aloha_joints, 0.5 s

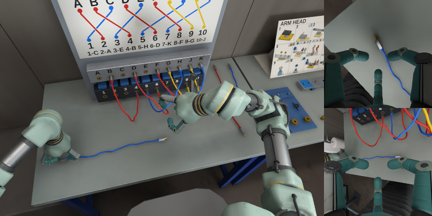R joints 80 29 -46 131 121 -128 -96, 454 -52 1125, 48 42 -77, -45 -64 -62, 42, tips 0 -29 132, 25 15 133, -25 14 133. L joints 74 57 -73 105 121 -126 -90, 475 359 913, 1 14 -99, 100 -1 1, 42, tips 0 29 133, 25 -14 132, -25 -14 132. Torso joints 354. Base. Camera 94 76 1698, 55 -16 -82, -23 -97 3
[1.291, 0.991, -1.269, 1.836, 2.114, -2.205, -1.568, 0.30, 0.000, 0.029, 0.133, 0.025, -0.014, 0.132, -0.025, -0.014, 0.132, 1.400, 0.504, -0.805, 2.287, 2.110, -2.233, -1.668, 0.30, 0.000, -0.029, 0.132, 0.025, 0.015, 0.133, -0.025, 0.014, 0.133, 0.354, 0.000, 0.000, 0.000]

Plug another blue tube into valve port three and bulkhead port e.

[1.289, 0.991, -1.268, 1.836, 2.112, -2.204, -1.569, 0.29, 0.000, 0.029, 0.132, 0.025, -0.014, 0.132, -0.025, -0.014, 0.132, 1.168, 0.842, -0.738, 2.109, 2.389, -2.078, -1.637, 0.30, 0.000, -0.028, 0.133, 0.025, 0.015, 0.133, -0.025, 0.014, 0.132, 0.354, 0.000, 0.000, 0.000]
